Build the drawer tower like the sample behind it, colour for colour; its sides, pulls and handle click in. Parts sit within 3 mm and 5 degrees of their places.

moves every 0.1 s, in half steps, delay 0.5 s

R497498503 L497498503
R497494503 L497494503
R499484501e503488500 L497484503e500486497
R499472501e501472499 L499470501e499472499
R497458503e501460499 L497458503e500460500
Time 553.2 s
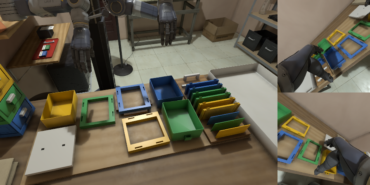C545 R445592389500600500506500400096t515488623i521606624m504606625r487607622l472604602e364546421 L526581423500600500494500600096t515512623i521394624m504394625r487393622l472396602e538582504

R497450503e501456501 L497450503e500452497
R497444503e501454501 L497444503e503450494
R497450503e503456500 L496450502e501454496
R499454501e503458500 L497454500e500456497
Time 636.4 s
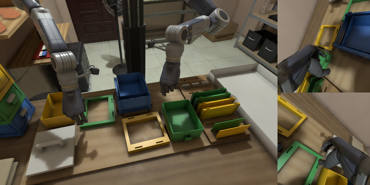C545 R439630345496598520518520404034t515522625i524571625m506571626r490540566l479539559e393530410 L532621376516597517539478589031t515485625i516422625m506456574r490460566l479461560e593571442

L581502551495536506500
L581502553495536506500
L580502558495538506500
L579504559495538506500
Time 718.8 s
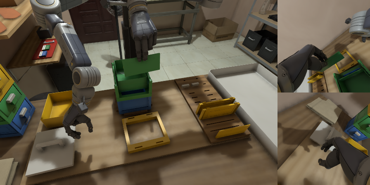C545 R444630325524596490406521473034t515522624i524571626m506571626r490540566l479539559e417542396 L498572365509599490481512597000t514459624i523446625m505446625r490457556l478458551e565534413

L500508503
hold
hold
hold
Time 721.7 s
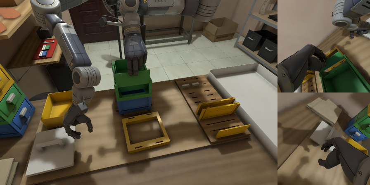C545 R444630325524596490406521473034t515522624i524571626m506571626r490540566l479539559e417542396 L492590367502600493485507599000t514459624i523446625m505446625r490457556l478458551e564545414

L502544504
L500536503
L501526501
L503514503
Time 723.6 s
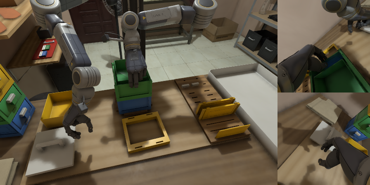C545 R444630325524596490406521473034t515522624i524571626m506571626r490540566l479539559e417542396 L492605367503600494484507598005t514463625i524442625m506443626r490457556l478458551e563553415

L503478503r500500502
L503462503r500500502
L503450503l501500501
L503456503r500501501
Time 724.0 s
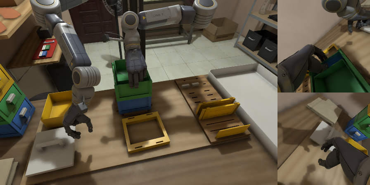C545 R444630325524596490406521473034t515522624i524571626m506571626r490540566l479539559e417542396 L492605367503600494484507598013t515467625i524439626m506439626r490459562l478460556e563552415

L503470503500502500500
hold
L503494503
hold
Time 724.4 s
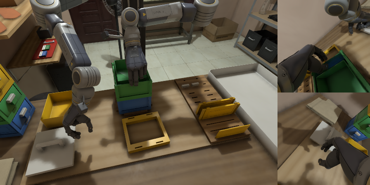C545 R444630325524596490406521473034t515522624i524571626m506571626r490540566l479539559e417542396 L492601367502600493484507598013t515467625i524440625m507439626r490459565l478460558e564550415

hold
Li500499500
Lt500505501i500493502m499504497
Lt500518502i499478503m499514485
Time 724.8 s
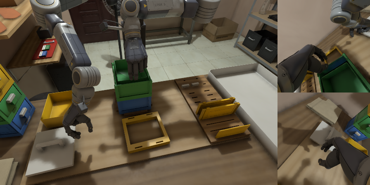C545 R444630325524596490406521473034t515522624i524571626m506571626r490540566l479539559e417542396 L492594367503600493485507599013t515467625i524440625m507439626r490460566l479460559e564547414

Lt500533501i495465501m499520466
Lt500538498i495464497m500513457
Lt500528496i494477495m500503467
Li495490497m501498484
Lm501498495
hold
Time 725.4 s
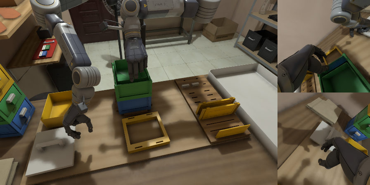C545 R444630325524596490406521473034t515522624i524571626m506571626r490540566l479539559e417542396 L492594367503600493485507599026t515478627i523425628m506449615r490460566l479460559e564547414

L503498503t501497501i500504501
L503488503t500489501i500513501e500488497
L503474503t500489501i500516501
L506452503t500487500i500513500
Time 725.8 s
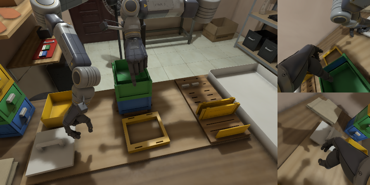C545 R444630325524596490406521473034t515522624i524571626m506571626r490540566l479539559e417542396 L492594367503600493485507599070t515512623i516396624m506457576r490460566l479460559e564547414

L513436504500506500500t500489500i500512500
L540442507501516499500t500487500i500506500e551472509
L566460512501528499500t500494500i500506500e586482525
L583492514500534497500t500496500i500504500e604502541
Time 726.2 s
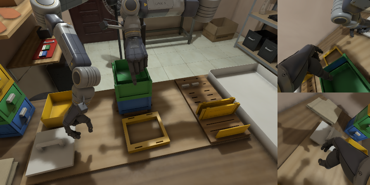C545 R444630325524596490406521473034t515522624i524571626m506571626r490540566l479539559e417542396 L493592367503600493485507599059t515505625i515405625m507456575r490460566l479460559e564546414

L587522515500536497500t500496500i500503500e604522555
L586536516501536499500e602526567
L583538519501536499500t500501500i500501500e592526574
L580540522503536497500t500496500i500506500m500500499r500500499e587522580
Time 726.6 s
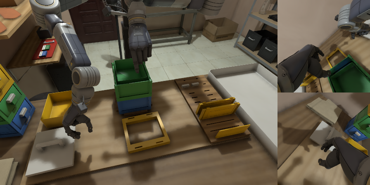C545 R444630325524596490406521473034t515522624i524571626m506571626r490540566l479539559e417542396 L498581368503600494493507600038t515490624i515418625m507456575r490460566l479460559e569541414

L579540524500536497500t500499500i499500500r500500501e577516585
L578540528500536497500t500493500i500505500r500500499
L576540532500536497500t500501500i500497500r500500501
L575540537500536497500t500501500
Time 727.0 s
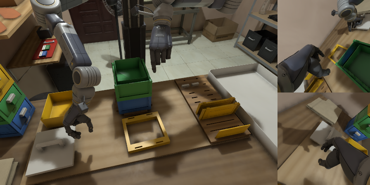C545 R444630325524596490406521473034t515522624i524571626m506571626r490540566l479539559e417542396 L516586371503600493520506598033t515486624i515421625m507456575r490460566l479460559e592543426

L574540538501536496500m500500501
L571540541501538496500
L568540544500538497500
L566540550500538497500
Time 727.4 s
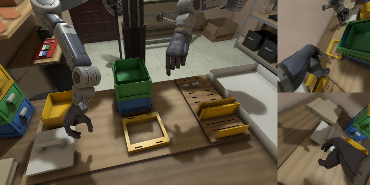C545 R444630325524596490406521473034t515522624i524571626m506571626r490540566l479539559e417542396 L533595376503600493546505589027t515483624i515425625m507456574r490460566l479460559e609547444

L564540554500538497500
L562540557500538497500e505518562
L560538559498538496500
L558540561498538496500
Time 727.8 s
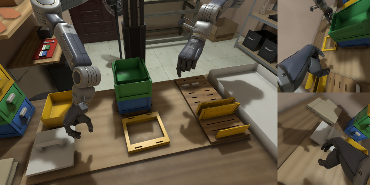C545 R444630325524596490406521473034t515522624i524571626m506571626r490540566l479539559e417542396 L549603384503600492568504573031t515485624i515421625m507456575r490460566l479460559e617548462

L556546563500536497500
L552562559501532496500
L544574549501528496500e488524522
L530576533500520497500e488526508
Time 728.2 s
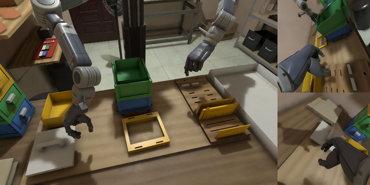C545 R444630325524597490406521473034t515522624i524571626m506571626r490540566l479539559e417542396 L563612396502600491585503552031t515485624i515421625m507456575r490460566l479460559e620552478

L515572519499512499500e489526498
L505554510e490524493
L502532504500502497500
L499514501
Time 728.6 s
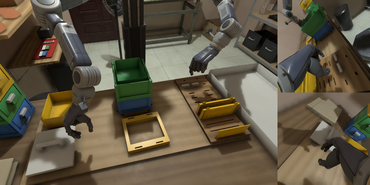C545 R444630325524597490406521473034t515522624i524571626m506571626r490540566l479539559e417542396 L575624408502600490596501529031t515485624i515421625m507456575r490460566l479460559e618558490

L499502501
hold
hold
hold
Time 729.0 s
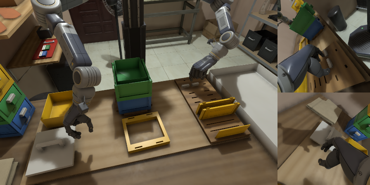C545 R444630325524597490406521473034t515522624i524571626m506571626r490540566l479539559e417542396 L578638412502599490598501522031t515485624i515421625m507456575r490460566l479460559e615564492

hold
L497498500
hold
L497498500
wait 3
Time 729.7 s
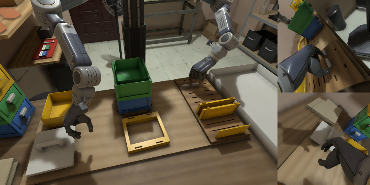C545 R444630325524597490406521473034t515522624i524571626m506571626r490540566l479539559e417542396 L578639412503599490598500521031t515485624i515421625m507456575r490460566l479460559e615564491

L499506501
L497514503500500503500
L497522503
L500526503
L499524501
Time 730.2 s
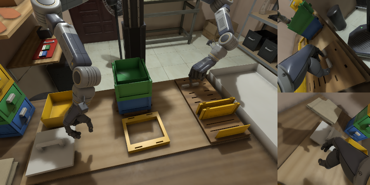C545 R444630325524597490406521473034t515522624i524571626m506571626r490540566l479539559e417542396 L578639412503599490598500521031t515485624i515421625m507456575r490460566l479460559e615564491

L499518501
L499510501
Li500497500
Li500496500
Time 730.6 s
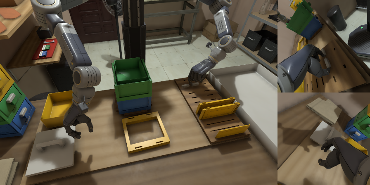C545 R444630325524597490406521473034t515522624i524571626m506571626r490540566l479539559e417542396 L578643412501599490598501521031t515485624i515421625m507456575r490460566l479460559e614567491

hold
Lt500495500i500502501
Lt500494500i500504500
hold
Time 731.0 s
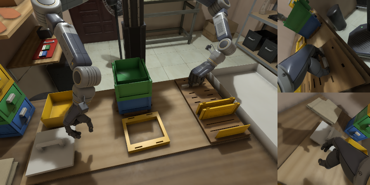C545 R444630325524597490406521472034t515522624i524571626m506571626r490540566l479539559e417542396 L578646412501599490598501521030t515485624i515424625m507456575r490460566l479460559e613569490

Lt500495500
Li500505499m500500499r500500499
Lt501486498i501512498m500500497r500500497l500500498
Lt502478495i502520495
Lt502477495i502520495m500500497r500500497l500500497
L499498501t502476494i503521494m500500497r500500497
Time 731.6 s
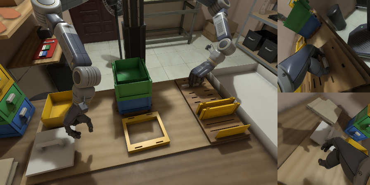C545 R444630325524597490406521473034t515522624i524571626m506571626r490540566l479539559e417542396 L578646412501599490598501521027t515483625i515426625m507456575r490460566l479460559e613569490

L499490501t502477495m500500497r500500497l501499498
L500476503m500500497r500500497l501499498
L500456503m500500497r500500497l500499498e514474502
L497438503
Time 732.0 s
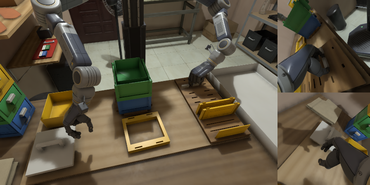C545 R444630325524597490406521473034t515522624i524571626m506571626r490540566l479539559e417542396 L578646412502599490598501521024t515481624i515428625m507456572r490460564l479460557e613569490

L489420506m500500497r500499497l500500498
L476408514e519456512
L453412524m500500497l500499498
L431426534m500499498r499499499
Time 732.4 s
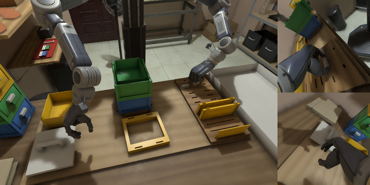C545 R444630325524597490406521473034t515522624i524571626m506571626r490540566l479539559e417542396 L578642412501599490598501521024t515481624i515428625m507456568r490460560l479459554e613568491

L415444539
L408458540e507480495
L402464538r500498499
L399464535
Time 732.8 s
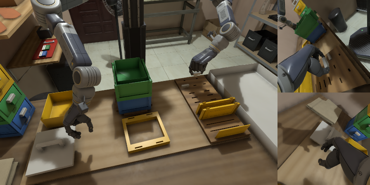C545 R444630325524597490406521473034t515522624i524571626m506571626r490540566l479539559e417542396 L574625413502599490598501521024t515481624i515428625m507456565r491459557l479459552e617559493

L399462529500502500500
L398462522
L396462515
L397462511
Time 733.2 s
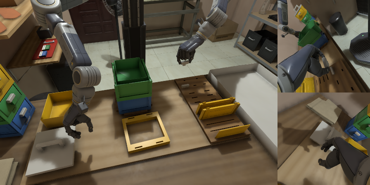C545 R444630325524597490406521473034t515522624i524571626m506571626r490540566l479539559e417542396 L556613421502599490598500521024t515481624i515428625m507455563r490458557l478458551e619553495

L397462505e462514370
L395462501e446512361
L395462493e428510360
L396464488500500500500e416502367
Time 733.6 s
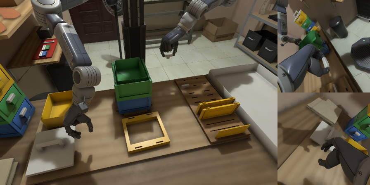C545 R444630325524597490406521473034t515522624i524571626m506571626r490540566l479539559e417542396 L534605426502599490598500520024t515481624i515428625m507455563r490457556l478458551e620553484

L397466484e403494381
L399474483e401492401
L409506484e411504431
L426538486e432520462
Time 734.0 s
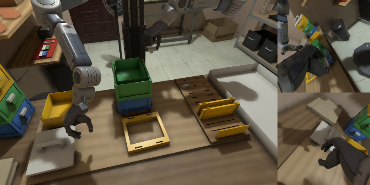C545 R444630325524597490406521473034t515522624i524571626m506571626r490540566l479539559e417542396 L511597427502599490598500520024t515481624i515428625m507455563r490457556l478458551e613556457

L457556490e464530491
L486556495e493530510
L504540487e508518512
L509520476
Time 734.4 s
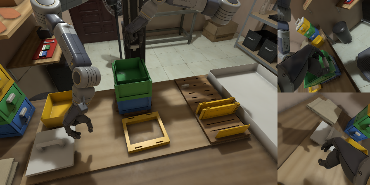C545 R444630325524597490406521473034t515522624i524571626m506571626r490540566l479539559e417542396 L489591422503599490598499520024t515481624i515428625m507455563r490457556l478458551e592555430

L509506473
L507500471
L506500476
L505500480
